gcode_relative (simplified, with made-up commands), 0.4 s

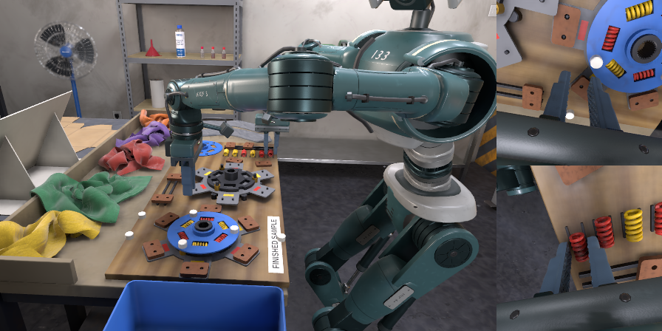R 340 -242 34, 0 0 -100, 100 -1 0, 21. L 529 168 96, 1 0 -100, -1 100 0, 22. Base. Camera 366 847 455, 4 -91 -40, -100 -5 2

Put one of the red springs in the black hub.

T1 G91 G1 X0.4 Y-0.3 Z-0.3 A0.0 B0.0 C0.0 S0.0
